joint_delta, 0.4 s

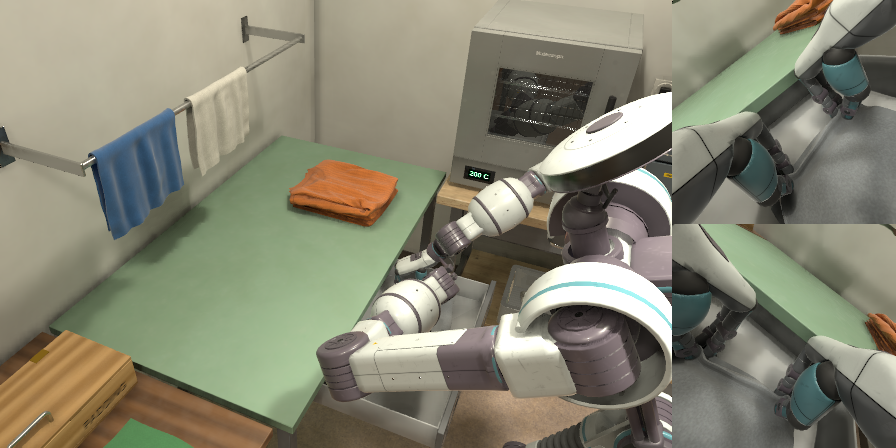R joints 54 80 -71 116 24 -32 58, 528 -404 709, -1 0 -100, 98 19 -1, 0, tips 21 41 153, 30 60 154, 6 57 152. L joints 84 4 -105 101 22 -86 100, 499 -254 708, -4 1 -100, -99 14 4, 0, tips 21 -40 153, 29 -61 154, 5 -59 153. Torso joints 469. Base. Camera 171 953 1938, 34 -75 -57, -91 -42 1

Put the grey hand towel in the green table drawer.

R498511504513497498505500t504530489i498480491m501494496 L503501504511500488500500t504469489i499520491m501507496 B500500500
